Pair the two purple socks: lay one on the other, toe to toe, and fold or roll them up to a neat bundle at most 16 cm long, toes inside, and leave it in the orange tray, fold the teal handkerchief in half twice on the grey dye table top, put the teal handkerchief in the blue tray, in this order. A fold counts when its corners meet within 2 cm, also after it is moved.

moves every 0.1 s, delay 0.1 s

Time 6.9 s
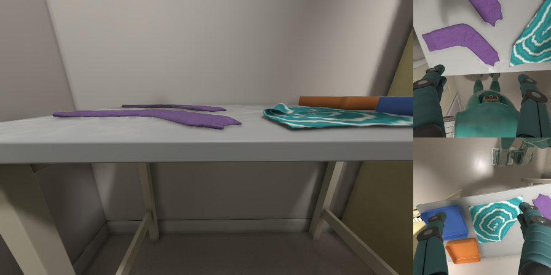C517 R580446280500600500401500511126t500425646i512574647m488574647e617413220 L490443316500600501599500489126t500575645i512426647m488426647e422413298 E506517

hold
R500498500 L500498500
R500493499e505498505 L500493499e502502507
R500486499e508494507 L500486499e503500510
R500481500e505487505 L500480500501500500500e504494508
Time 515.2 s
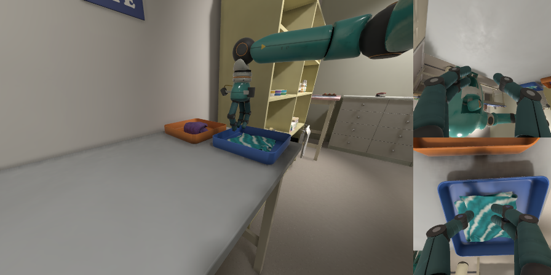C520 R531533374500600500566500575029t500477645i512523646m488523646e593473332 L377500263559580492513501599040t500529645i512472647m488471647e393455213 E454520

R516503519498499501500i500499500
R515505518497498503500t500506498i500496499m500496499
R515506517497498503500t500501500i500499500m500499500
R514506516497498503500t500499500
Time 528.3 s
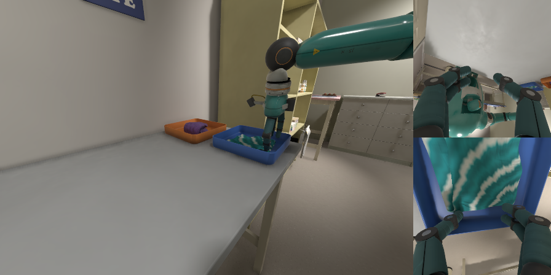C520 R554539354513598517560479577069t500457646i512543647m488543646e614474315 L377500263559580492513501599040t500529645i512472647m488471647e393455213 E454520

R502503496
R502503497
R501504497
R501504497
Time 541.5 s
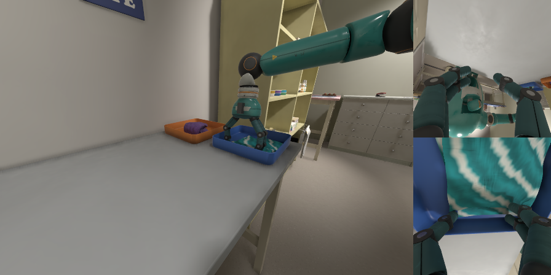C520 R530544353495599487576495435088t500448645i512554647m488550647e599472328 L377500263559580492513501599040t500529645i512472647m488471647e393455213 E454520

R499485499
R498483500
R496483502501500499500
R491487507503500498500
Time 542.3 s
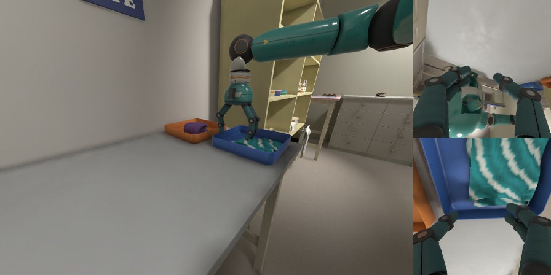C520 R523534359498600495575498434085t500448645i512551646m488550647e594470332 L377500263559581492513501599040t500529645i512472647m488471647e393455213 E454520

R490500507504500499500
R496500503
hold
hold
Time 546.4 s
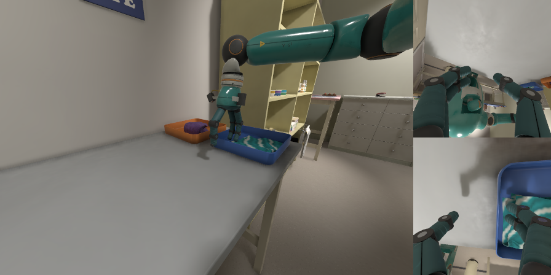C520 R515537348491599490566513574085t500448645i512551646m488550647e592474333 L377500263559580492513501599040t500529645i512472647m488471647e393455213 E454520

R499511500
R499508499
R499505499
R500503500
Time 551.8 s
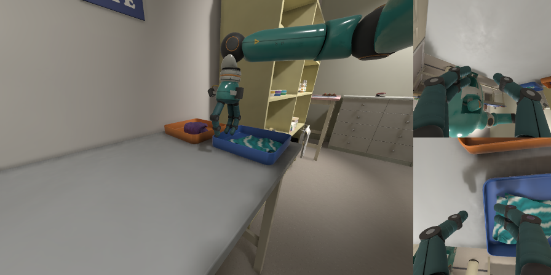C520 R516533357493599492569510572043t500468645i512527647m488528647e589474334 L377500263559580492513501599040t500529645i512472647m488471647e393455213 E454520

R505500506502503498500t500505500i500495500m500495500
R505499506502503498500t500505500i500498500
R505499506502503498500t500502499i500497499m500497499
R504499506t500506498i500495498m500495498
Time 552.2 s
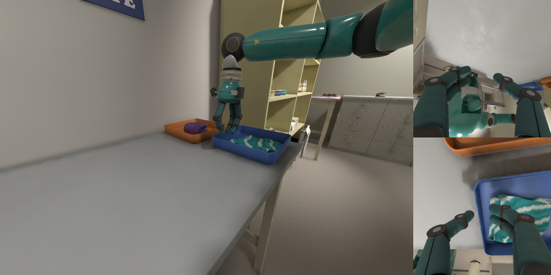C520 R518533360496600495573506569026t500477645i512520647m488520647e589473334 L377500263559580492513501599040t500529645i512472647m488471647e393455213 E454520

R504500506501502498500t500501500i500498500m500498500
R504500506502503498500t500504499i500497499m500497499
R504500506502503498500t500506498i500495499m500495499
R505501505501502499500t500499501i500502501m500502501
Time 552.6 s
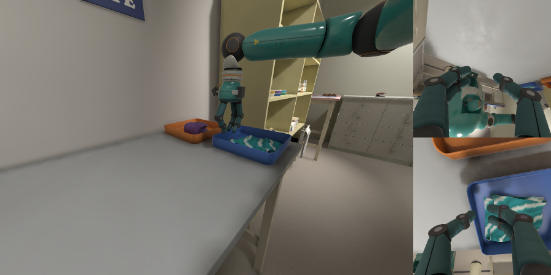C520 R520532363498600498575503566019t500481644i512517646m488517646e589472334 L377500263559580492513501599040t500529645i512472647m488471647e393455213 E454520

R504502504
R503503504500501500500
R503503504
R503503503500501500500i500501500
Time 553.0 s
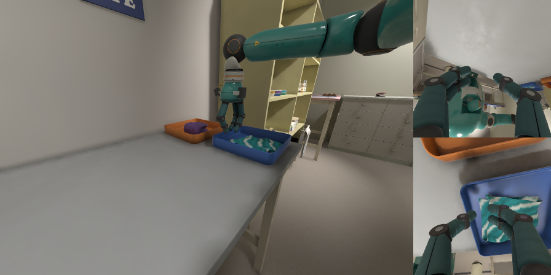C520 R522533365499600499577501564021t500481645i512518647m488518647e590472334 L377500263559580492513501599040t500529645i512472647m488471647e393455213 E454520

R503503503
R504503503501501500500
R504503504
R503503504500501500500
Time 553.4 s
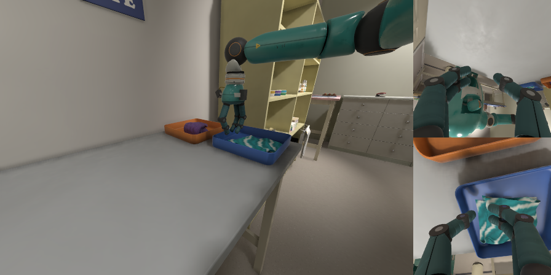C520 R523535366499600499578501563022t500480645i512519647m488519647e590471334 L377500263559580492513501599040t500529645i512472647m488471647e393455213 E454520

R503503503
R502502502500501500500
R502501502
R501501501
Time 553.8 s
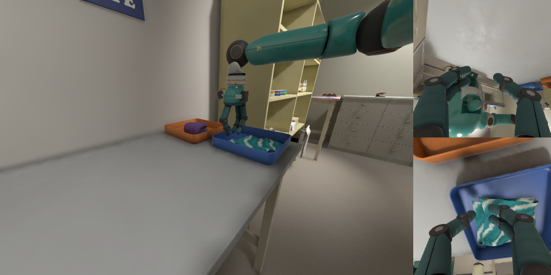C520 R524536367499600499578501562022t500480645i512519647m488519647e591471333 L377500263559580492513501599040t500529645i512472647m488471647e393455213 E454520

hold
hold
R500501500501500499500t500501500i500499500m500499500
R499502499501500498500t500504499i500497499m500497499
R498503498503499496500t500502500i500498500m500498500
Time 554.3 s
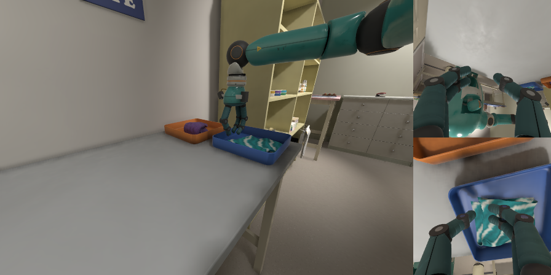C520 R525536368500600500579500562022t500480645i512519647m488519647e591472333 L377500263559580492513501599040t500529645i512472647m488471647e393455213 E454520

R498504497504498495500t500503499i500497499m500497499
R498505497504498495500t500499500i500501500m500501500
R498506498504499495500t500500501i500500501m500500501
R499507498t500499501i500500501m500500501
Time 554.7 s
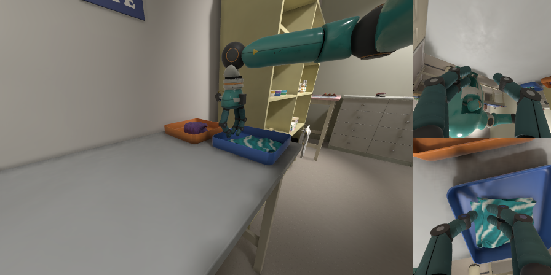C520 R524538367506600505577492563016t500483645i512516646m488516646e589474335 L377500263559580492513501599040t500529645i512472647m488471647e393455213 E454520

R499507499501499499500
R500508500
R500508500
R500506500
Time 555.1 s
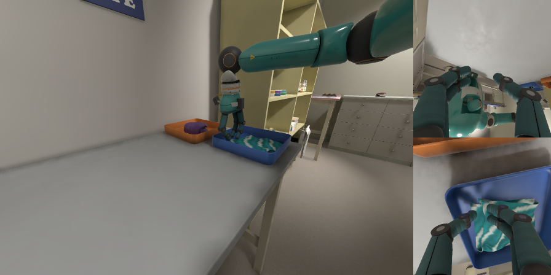C520 R524541366509599508576488564017t500482646i512516647m488516647e588476335 L377500263559580492513501599040t500529645i512472647m488471647e393455213 E454520

R500503500
hold
R500501500
hold
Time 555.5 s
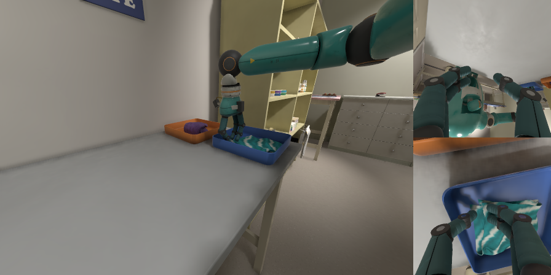C520 R524543366509599507576488564017t500482646i512516647m488516647e588477335 L377500263559580492513501599040t500529645i512472647m488471647e393455213 E454520

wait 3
R500501500
R500502500
R500503500
R500503500
R500503500500501499500
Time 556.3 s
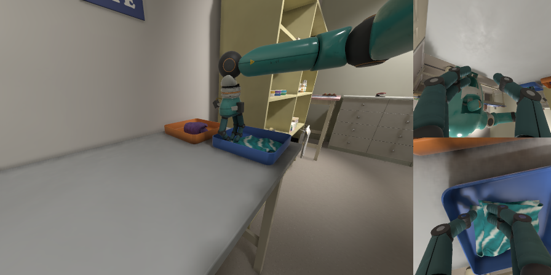C520 R524543366509599507576488564017t500482646i512516647m488516647e588477335 L377500263559580492513501599040t500529645i512472647m488471647e393455213 E454520

R500503500
R500503500501500500500
R500503500
R500503500
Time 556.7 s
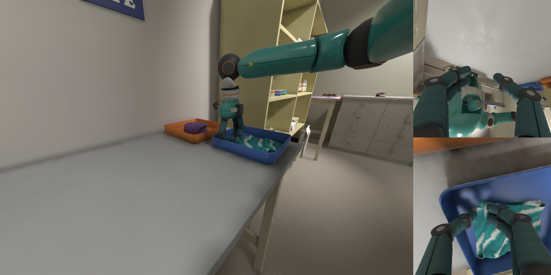C520 R524545366510599508576487563017t500482646i512516647m488516647e587478335 L377500263559580492513501599040t500529645i512472647m488471647e393455213 E454520

R500504500
R500505500
hold
R500500500m500501499
hold
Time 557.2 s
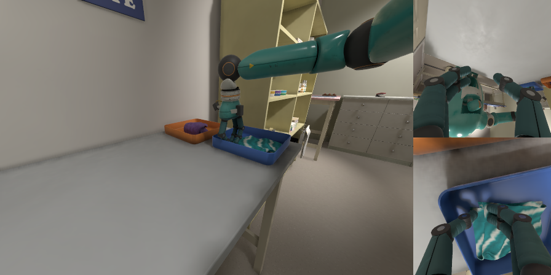C520 R523545367509599508576488564016t500484645i512516647m488516647e587478335 L377500263559580492513501599040t500529645i512472647m488471647e393456213 E454520

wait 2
Rt500498500
Rm500500501
hold
R501501500
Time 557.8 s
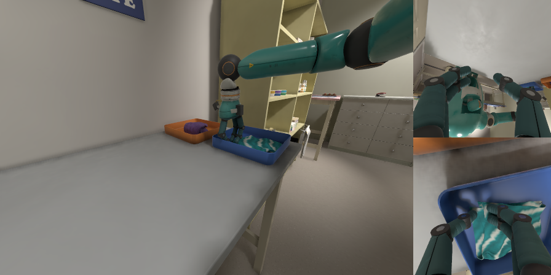C520 R523545367510599508576487564017t500482645i512516647m488517646e587478335 L377500263559580492513501599040t500529645i512472647m488471647e393455213 E454520

R502501501
R502502501
R503503502
R503503502t500500501
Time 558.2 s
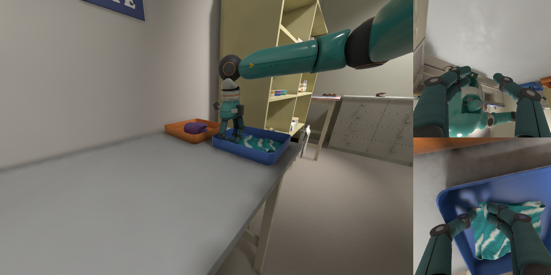C520 R524545367509599508576488564017t500482645i512516647m488516647e587478335 L377500263559580492513501599040t500529645i512472647m488471647e393455213 E454520

R503503502
hold
Rm500501500
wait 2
R501504501501500498500
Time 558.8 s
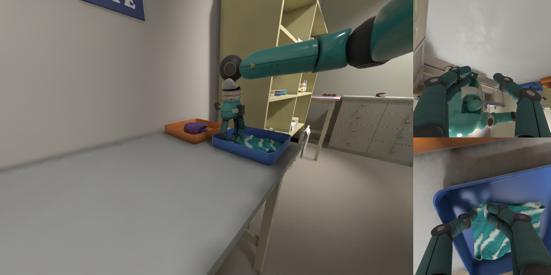C520 R525545367509599508576488564016t500483645i512516647m488516646e588478335 L377500263559580492513501599040t500529645i512472647m488471647e393456213 E454520

R501504501502500497500t500502500i500497499m500498500
R501504500502500497500t500503499i500496499
R502504501503500496500t500506498i500494498m500495499
R502504501504500495500t500508497i500493497m500493497
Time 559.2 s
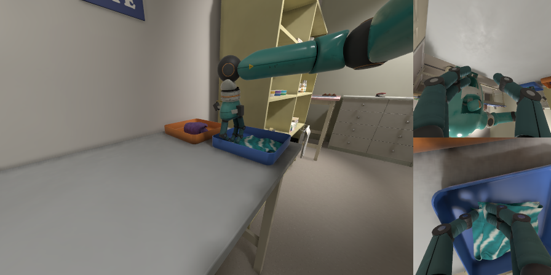C520 R525546368513599511576484563011t500486644i512514646m488515646e587478335 L377500263559580492513501599040t500529645i512472647m488471647e393456213 E454520

R501503501504500495500i500494498m500494498
hold
R500501500501500499500t500502500
Rt500500501i500499500
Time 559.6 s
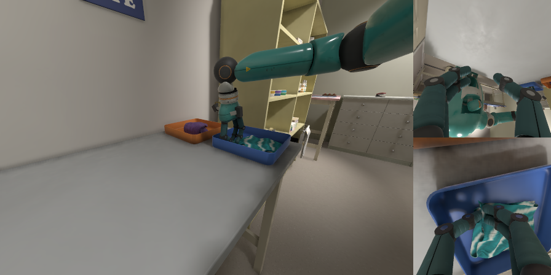C520 R525546368518597515574477563000t500492642i512508644m488510645e585479336 L377500263559580492513501599040t500529645i512472647m488471647e393455213 E454520

Rt500499501m500499500
Rt500498501i500501501m500501501
R500500500t500497501
R500498500t500497502i500502501m500502501
R500497500t500495502i500503501m500503501
Rt500493502i500507501m500506501
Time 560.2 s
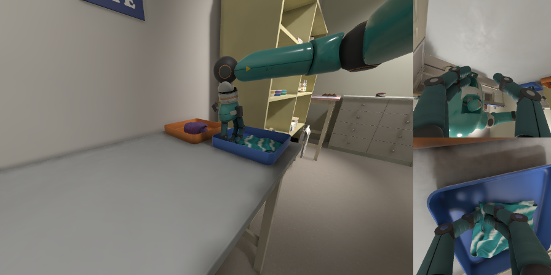C520 R525545368518597515574477563003t500490644i512509645m488511645e585479336 L377500263559580492513501599040t500529645i512472647m488471647e393455213 E454520

R500498500t500492501i500508501m500507501
R500498500t500493501i500507501
R500497500499500501500i500504500
R500495500498500502500t500498500
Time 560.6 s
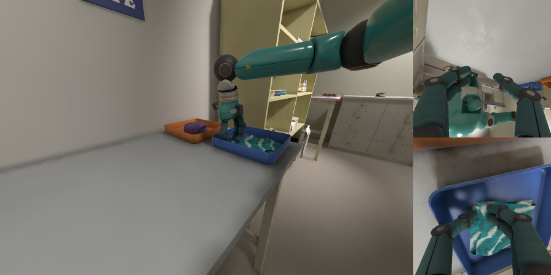C520 R525544368518597515574477562019t500482646i512517647m488517647e585479336 L377500263559580492513501599040t500529645i512472647m488471647e393455213 E454520

R501492501497500504500m500501500
R501490501495500506500
R501488501494500507500
R501487501494500507500
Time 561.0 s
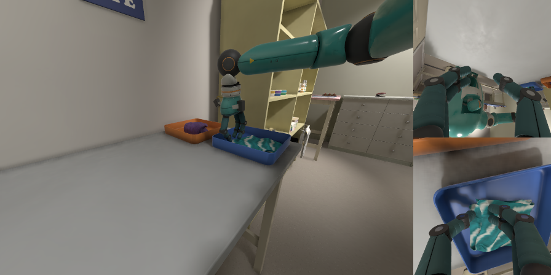C520 R525541368512599510576484563022t500480646i512519646m488519647e588475335 L377500263559580492513501599040t500529645i512472647m488471647e393455213 E454520

R500488501494500507500
R500491500495500506500
R500496500497500504500
hold
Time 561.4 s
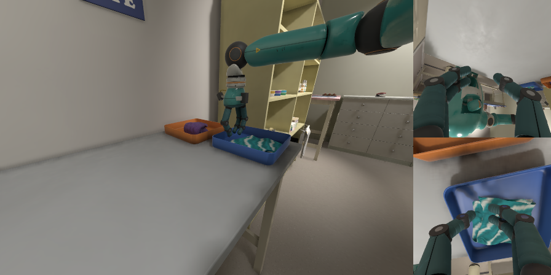C520 R525536368502600502577497564022t500480646i512519646m488519647e591471334 L377500263559580492513501599040t500529645i512472647m488471647e393455213 E454520

R500500500
hold
Rt500496500i500504500m500504500
R500500500500497500500t500494500i500506500m500506500
R499500500500493500500
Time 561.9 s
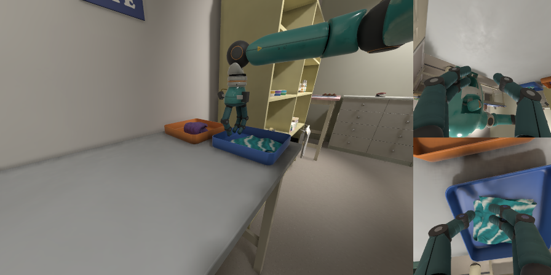C520 R525536368501600501576499565026t500478646i512521646m488521647e591470333 L377500263559580492513501599040t500529645i512472647m488471647e393455213 E454520

R499500500500487500500
R498500500500481500500
R498499500500478500500
R498499500500477500500
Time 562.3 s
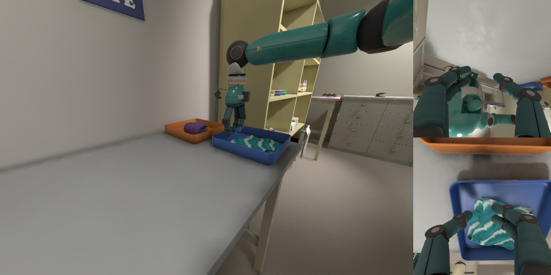C520 R525536368500600501560499580034t500474646i512525646m488525647e591471333 L377500263559580492513501599040t500529645i512472647m488471647e393455213 E454520

R497499500500477500500
R497500500499477500500
R498500500499478500500
R498500500500478500500
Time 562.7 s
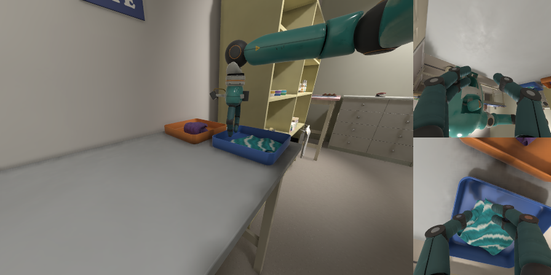C520 R524536368500600500529500596034t500474646i512525646m488525647e590471334 L377500263559580492513501599040t500529645i512472647m488471647e393455213 E454520

R498499500500478500500
R497499500500479500500
R498499500500485500500
R499500500500491500500
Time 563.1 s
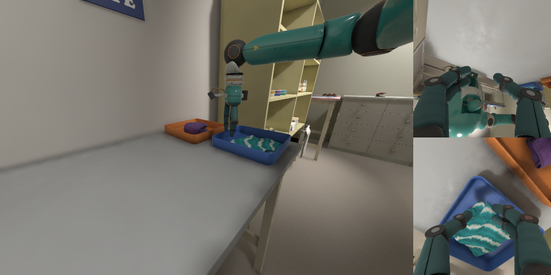C520 R523535368500600500497500600034t500474646i512525646m488525647e589472334 L377500263559580492513501599040t500529645i512472647m488471647e393455213 E454520

R500500500500495500500
hold
hold
R500501500501503500500t500505500i500496500m500495500
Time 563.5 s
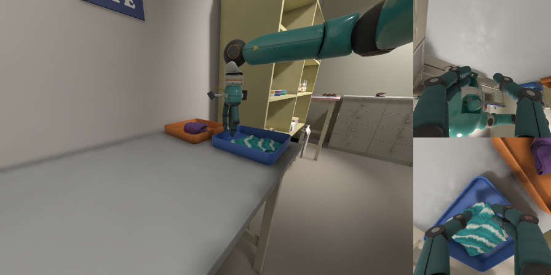C520 R522535368500600500491500600034t500474646i512525646m488525647e589472334 L377500263559580492513501599040t500529645i512472647m488471647e393455213 E454520

R501501500502505500500i500495500
R502502500503508499500t500505500m500495500
R502503500504512499500t500505500i500495500m500495500
R502503500505514500500t500502500i500499500m500498500
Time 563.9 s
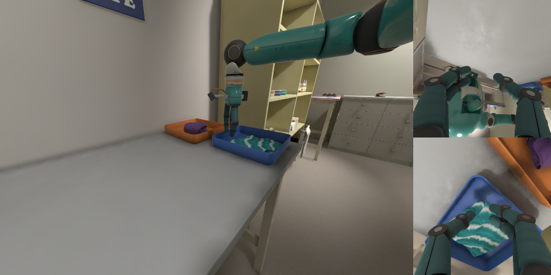C520 R523536368501600503500497600024t500479646i512520646m488520647e590471334 L377500263559580492513501599040t500529645i512472647m488471647e393455213 E454520

R502503500505514500500t500505498i500496499m500496499
R502504500504513500500t500502500i500499500m500498500
R502505500504511500500t500505499i500497499m500496499
R501507500503507500500t500500501i500500501m500499500
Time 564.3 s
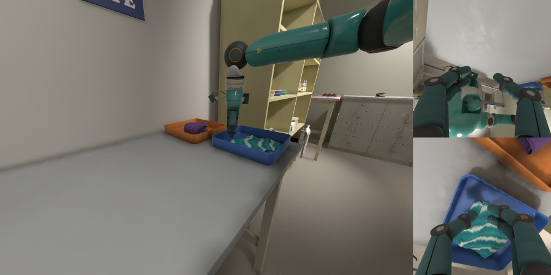C520 R524538368502599510521490597017t500483645i512517646m488516646e591470334 L377500263559580492513501599040t500529645i512472647m488471647e393455213 E454520

R501508499501504500500t500499500i500499500m500501500
R500509499t500498501i500500501
R500509500
R500507501
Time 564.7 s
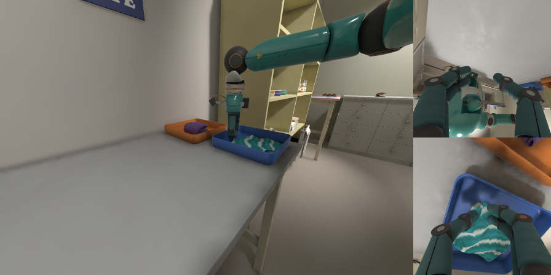C520 R524541368503599512526488596017t500483645i512517647m488516646e591472333 L377500263559580492513501599040t500529645i512472647m488471647e393455213 E454520

R500504500
R500502500
hold
hold
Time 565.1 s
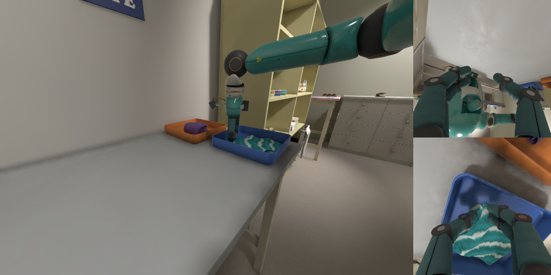C520 R524543368503599512526488596017t500483646i512517647m488517646e591473333 L377500263559580492513501599040t500529645i512472647m488471647e393455213 E454520

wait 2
R500501500
hold
R500502500
R500503500
R500504500
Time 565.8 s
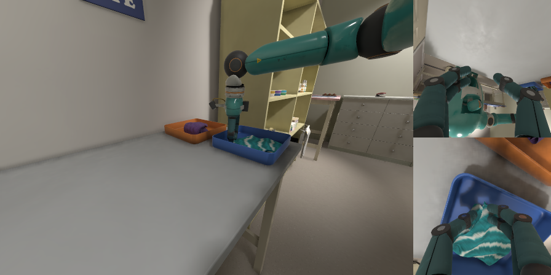C520 R524543368503599512526488596017t500483646i512517647m488517646e591473333 L377500263559580492513501599040t500529645i512472647m488471647e393455213 E454520

R500504500
R500503500
R500503500500500499500
R500503500
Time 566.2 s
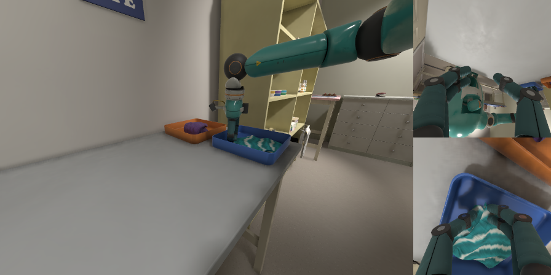C520 R524545368503599512526488596017t500483646i512517647m488517646e591474333 L377500263559580492513501599040t500529645i512472647m488471647e393455213 E454520

R500503500
R500504500
R500505500t500499500
R500500500
hold
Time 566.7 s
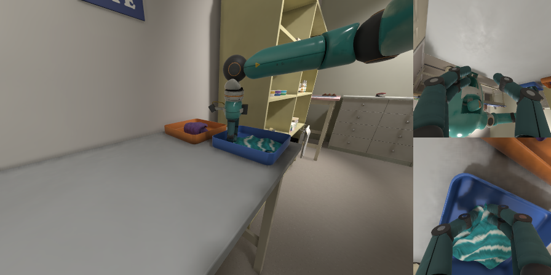C520 R524545368504599512526488596016t500484645i512517647m488517646e590475334 L377500263559580492513501599040t500529645i512472647m488471647e393456213 E454520

Rt500498501
Rt500499500
hold
Rt500499500
hold
R501502500
R501503500499500501500t500501500i500497499m500498500
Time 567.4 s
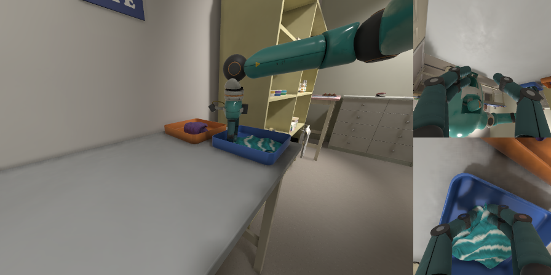C520 R524545368504599512526488596017t500482645i512517647m488517646e590475334 L377500263559580492513501599040t500529645i512472647m488471647e393455213 E454520

R500503500501500500500t500502500m500499500
R500503501504500499500t500505499i500495499m500496499
R500503501505500498500t500508497i500493498m500493498
R501503501506500498500t500507498i500493498m500493498
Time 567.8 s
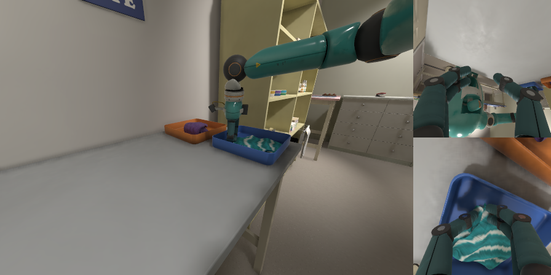C520 R524546368504599514526486596012t500486644i512514646m488516646e591475334 L377500263559580492513501599040t500529645i512472647m488471647e393455213 E454520

R500502500505500499500t500505498m500494498
Rt500504499i500496499
Rt500502500
Rt500501500i500499500m500498500
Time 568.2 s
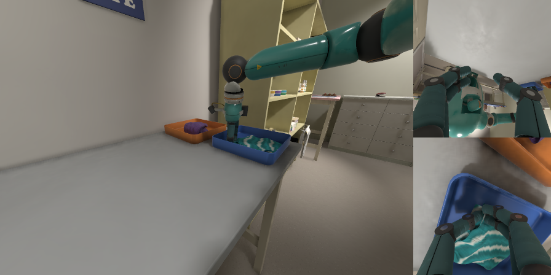C520 R524546369505598520525479595000t500492642i512507644m488511645e591475333 L377500263559580492513501599040t500529645i512472647m488471647e393455213 E454520

Rt500499501i500501501m500499501
R501499500t500498501i500502501
R501497500t500497502i500502501m500500501
R500497501t500496501i500504501m500502500
R500497501t500491502i500509502m500507501
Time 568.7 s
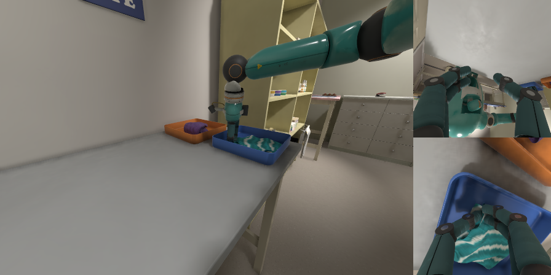C520 R524545368505598520525479595002t500491644i512508645m488510646e591474333 L377500263559580492513501599040t500529645i512472647m488471647e393455213 E454520

Rt500487501i500513501m500511501
R500498500t500489501i500512501m500510501
R500497500499500500500
R500495500498500500500
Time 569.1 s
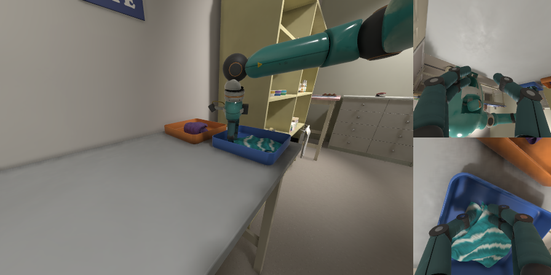C520 R524545369505598520525479595024t500479645i512519647m488520647e591474333 L377500263559580492513501599040t500529645i512472647m488471647e393455213 E454520

R500493501496500501500
R500490501493500502500
R501488501492500502500
R500487501492500502500
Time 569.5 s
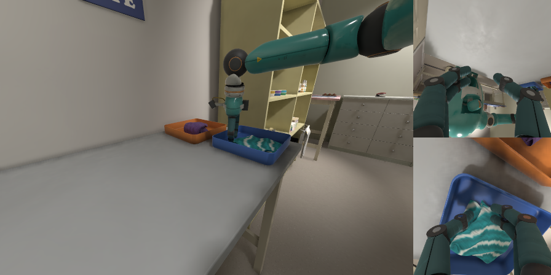C520 R524541369504599514526486596030t500476646i512523647m488522647e591472333 L377500263559580492513501599040t500529645i512472647m488471647e393455213 E454520

R500488501492500502500
R500491501493500502500
R500495500495500501500
R500498500
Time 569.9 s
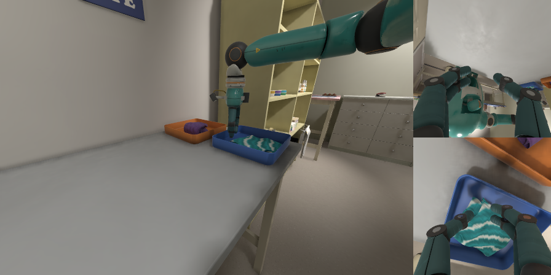C520 R524536369501600502526498597030t500476646i512523647m488523647e590471334 L377500263559580492513501599040t500529645i512472647m488471647e393455213 E454520

hold
hold
R500500500500505500500
R500500499500511500500
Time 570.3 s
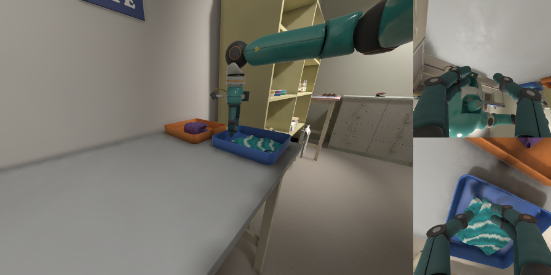C520 R524536369501600500526500597030t500476646i512523647m488523647e590471334 L377500263559580492513501599040t500529645i512472647m488471647e393455213 E454520

R500500499500520500500
R500499499500528500500
R500499499500532501500
R500499499500533501500
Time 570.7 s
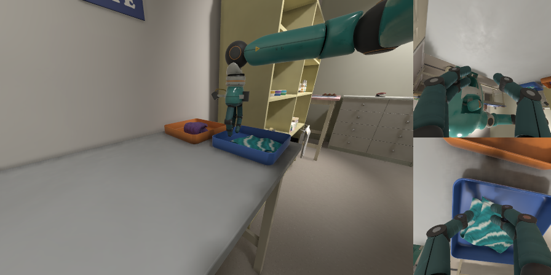C520 R524536368501600500552500585030t500476646i512523647m488523647e590471334 L377500263559580492513501599040t500529645i512472647m488471647e393455213 E454520

R501499499500534500500
R500499499500534500500
R500499499500534500500
R500499499500534500500
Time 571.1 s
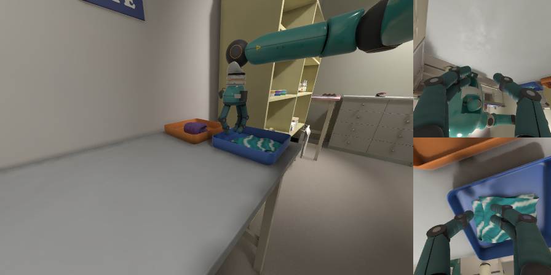C520 R524535368500600500587500549030t500476646i512523647m488523647e590470334 L377500263559580492513501599040t500529645i512472647m488471647e393455213 E454520

R500499499500535500500
R500499499500534500500
R500499499500534500500
R500499498500534501500
